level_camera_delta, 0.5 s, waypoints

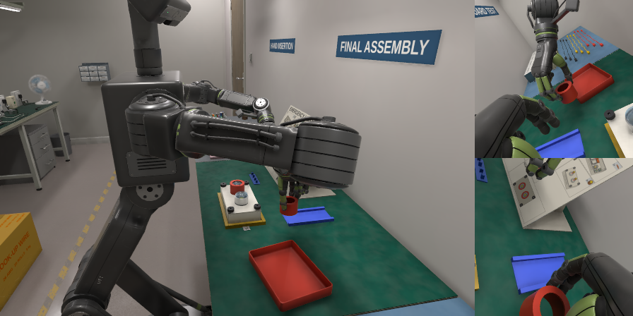R 150 441 756, 1 100 -1, 57 0 82, 47, tips 15 16 124, 24 78 125, 6 77 125, -10 43 56, -22 42 51. L 111 389 978, -1 95 -32, -30 30 90, 65, tips 15 -7 124, 24 -86 126, 6 -87 125, -10 -40 66, -21 -39 59. Base. Camera 564, 0 37 93, 100 1 0

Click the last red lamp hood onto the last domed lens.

R370479616501529500485t501522495i499488498m500489497r500500500l500500500 L500500501500500500500t500500500m500500500r500500499l500500500 B500500500
